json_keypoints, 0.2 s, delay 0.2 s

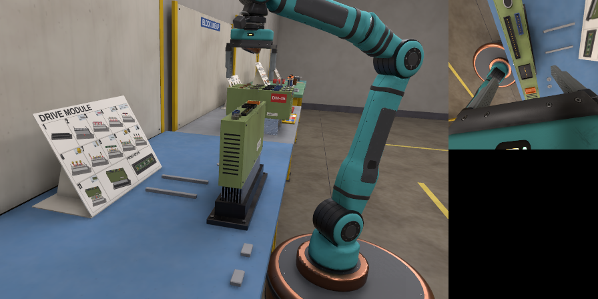R 395 188 375, 0 -1 -100, 100 -8 0, 110. Camera 297 1130 433, 16 -95 -28, -98 -18 4
{"arm": {"points": [395.1, 188.6, 494.6, 330.3, 193.0, 374.6, 459.7, 182.9, 374.6]}}

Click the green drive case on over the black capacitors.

{"done": true}
